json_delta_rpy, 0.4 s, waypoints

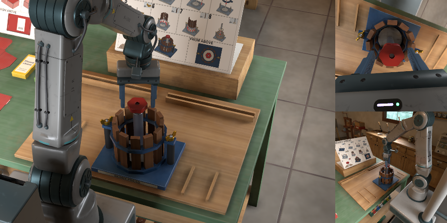R 418 -37 238, -12 -1 -99, -40 92 4, 70. Base. Camera -614 -482 1186, 71 25 -66, 33 -94 1

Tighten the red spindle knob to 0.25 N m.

{"arm": {"position": {"x": 22.5, "y": -18.6, "z": 5.0}, "rotation": {"roll": -0.8, "pitch": 5.6, "yaw": 0.0}}, "base": {"forward": 0.1, "left": 0.1, "turn_left": 0.0}}
